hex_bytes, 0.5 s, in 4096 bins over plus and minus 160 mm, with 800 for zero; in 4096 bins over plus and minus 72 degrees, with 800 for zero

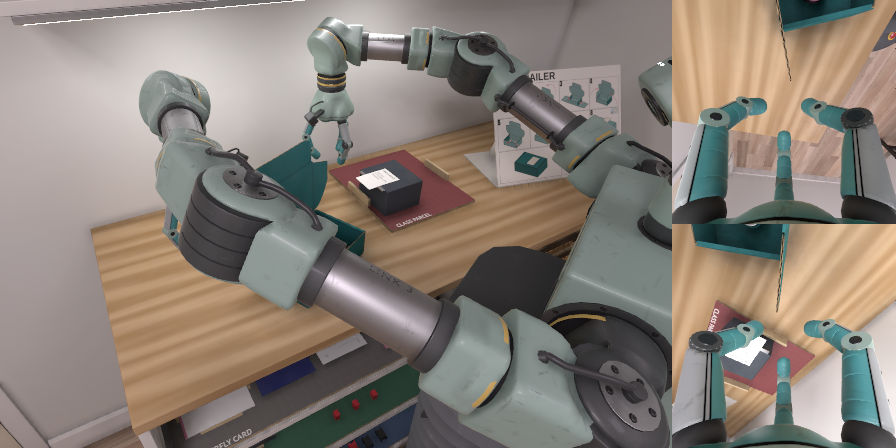R 4 481 878, 3 100 -2, -55 3 84, 53, tips 0 -35 146, 30 17 147, -30 17 146. L -212 482 571, 3 100 -2, 96 -3 -27, 45, tips 0 31 147, 27 -15 147, -26 -15 147. Base. Camera 650, 2 62 79, 100 -3 0

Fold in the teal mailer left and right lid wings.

8077FE7FC8048007F4A0780080080080080080080080080080B8057F4800800800AE0800800800800800800800800800800800800
